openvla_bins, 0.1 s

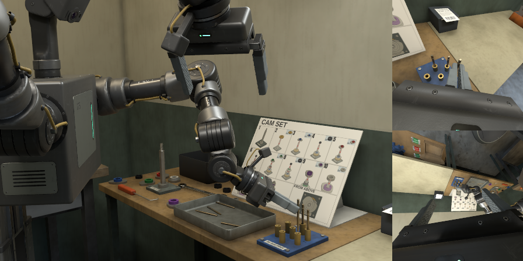R 43 -70 697, 22 71 66, -94 -3 35, 110. L 246 195 1143, 86 51 0, -10 17 -98, 5. Base. Camera 502, -3 -99 -17

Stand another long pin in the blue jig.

128 128 128 128 128 128 255 128 129 128 128 128 128 0 128 128 128
